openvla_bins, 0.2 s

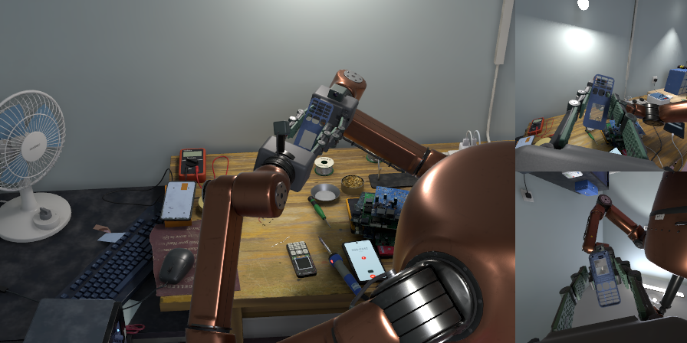R 109 -73 1620, -36 44 -82, 90 40 -18, 62. L 105 -87 1573, 37 -48 79, 90 40 -18, 46. Camera 1230, -2 -82 -57

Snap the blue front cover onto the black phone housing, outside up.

128 128 130 128 128 128 115 128 128 128 128 128 128 62
